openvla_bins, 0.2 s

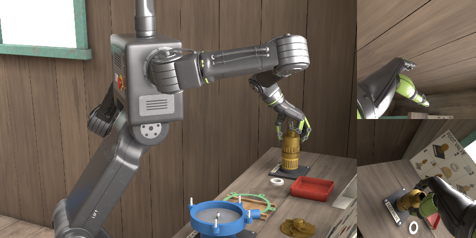R 372 62 1680, 2 96 28, 100 -1 -3, 48, tips 16 15 124, 24 78 125, 6 79 125, -10 40 60, -21 39 55. L 35 -205 2130, 94 -3 -35, -35 1 -94, 96, tips 15 12 123, 21 -106 124, 4 -106 125, -13 -107 122, -28 -104 102. Base. Camera 641, -2 -96 -27

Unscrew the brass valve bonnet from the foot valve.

127 128 128 126 48 106 89 127 122 130 128 131 128 129 131 128 128 129 127 128 129 127 128 128 128 128 128 128 255 128 128 128 128 128 128 128 128 128 128 128 128 128 128 128 128 128 128
